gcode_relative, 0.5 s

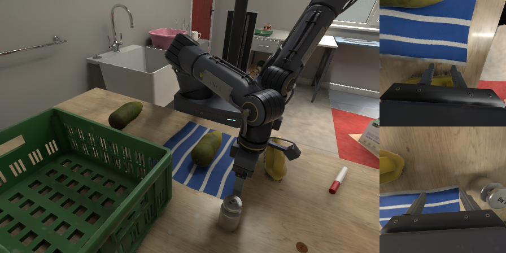R 557 149 49, 0 0 -100, 99 -16 0, 79. L 369 181 46, 0 0 -100, -99 16 0, 40. Base. Camera 975 124 480, -79 -25 -56, -33 94 4

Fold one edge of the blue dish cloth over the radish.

T1 G91 G1 X0.0 Y-0.6 Z-29.0 A-0.1 B0.2 C0.0 S39.6
T2 G91 G1 X0.1 Y-1.4 Z-26.5
